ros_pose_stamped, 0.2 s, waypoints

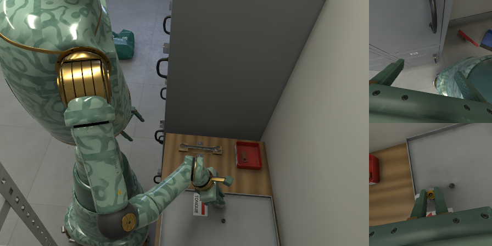R 400 -358 932, 54 -17 -83, -31 -95 0, 16. L 187 192 688, 54 -21 -81, -62 -76 -21, 110. Base. Camera 69 -761 1888, 23 60 -76, 96 -26 9
right_pose: {position: {x: 0.3995, y: -0.3580, z: 0.9324}, orientation: {x: 0.944, y: -0.149, z: 0.292, w: 0.045}}
right_gripper: {position: 0.0164}
left_pose: {position: {x: 0.1870, y: 0.1924, z: 0.6878}, orientation: {x: 0.887, y: -0.347, z: 0.305, w: 0.002}}
left_gripper: {position: 0.1100}
base: {forward: 0.0000, left: 0.0000, turn_left: 0.000}

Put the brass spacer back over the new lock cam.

right_pose: {position: {x: 0.3998, y: -0.3582, z: 0.9287}, orientation: {x: 0.943, y: -0.149, z: 0.292, w: 0.045}}
right_gripper: {position: 0.0004}
left_pose: {position: {x: 0.1869, y: 0.1922, z: 0.6873}, orientation: {x: 0.887, y: -0.348, z: 0.305, w: 0.002}}
base: {forward: 0.0001, left: 0.0000, turn_left: 0.000}
